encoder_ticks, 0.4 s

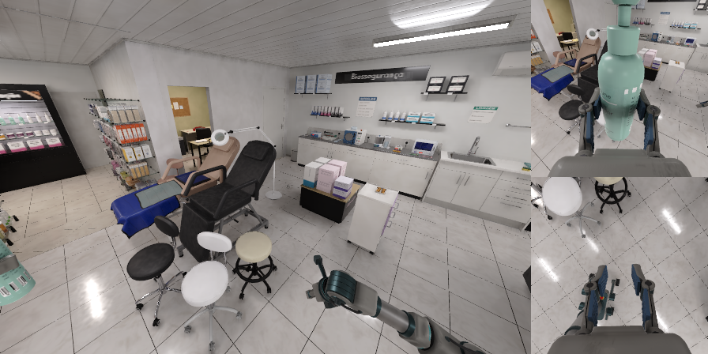R joints 68 50 -59 123 -118 91 51, 492 -188 1216, 47 11 -88, 23 -97 0, 40. L joints 99 110 -39 113 -64 64 1, 300 492 1618, 96 -22 -17, -22 -97 -1, 50. Torso joints 556. Base. Head 0 25. Camera 74 0 1892, 91 0 -42, 0 -100 0
2826,2617,1371,3442,708,3087,2623,40,3177,3304,1599,3330,1314,2780,2064,50,556,0,0,2048,2048,2332

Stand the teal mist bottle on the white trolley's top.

2822,2626,1374,3440,711,3079,2616,40,3171,3298,1611,3337,1306,2782,2078,41,556,19,-12,2042,2048,2334
